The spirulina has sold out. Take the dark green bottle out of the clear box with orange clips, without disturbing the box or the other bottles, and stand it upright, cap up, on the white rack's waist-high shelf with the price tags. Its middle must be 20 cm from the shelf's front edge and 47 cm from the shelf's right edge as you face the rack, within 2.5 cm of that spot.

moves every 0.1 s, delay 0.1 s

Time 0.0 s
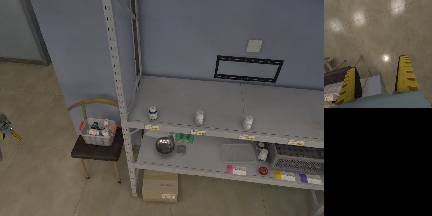C544 R241854543500600500401500515092e211797496

hold
B500495498
B500484493
B500468486
B500455479
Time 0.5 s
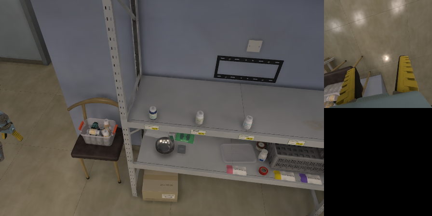C544 R246854543500600500401500516092e214797496

B501447476
B503445475
B503447476
B503456480
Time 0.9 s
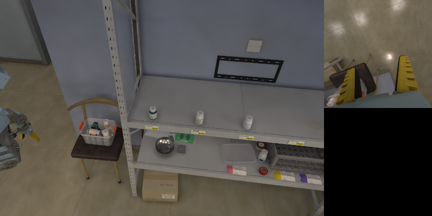C544 R278854542500600500403500523092e241797497

B503469486
B502484492
hold
hold
